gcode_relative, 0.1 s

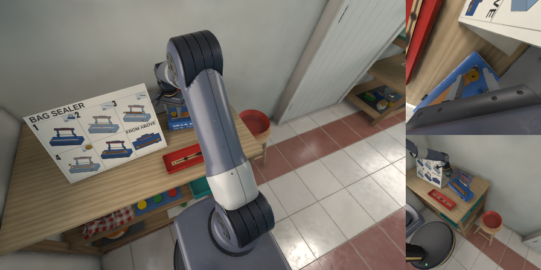R 595 41 100, 1 -1 -100, 61 79 0, 46. Base. Head -22 54. Camera 10 127 724, 54 -22 -81, -37 -93 0

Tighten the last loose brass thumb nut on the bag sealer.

G91 G1 X-5.8 Y-3.3 Z12.2 A-0.4 B-2.3 C0.0 S85.8
